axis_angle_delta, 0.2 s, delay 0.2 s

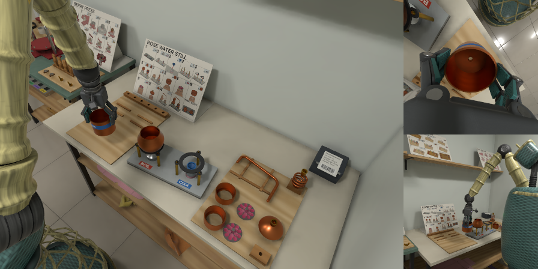R 548 -7 178, 0 1 -100, -41 91 1, 88. Base. Camera 30 -694 913, 63 28 -72, 46 -89 5

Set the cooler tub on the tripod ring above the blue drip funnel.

position: 0.6 -5.5 7.6; rotation: 0.05 -0.06 1.00 0.9; gripper: 7.7
base: 0.0 0.0 0.0
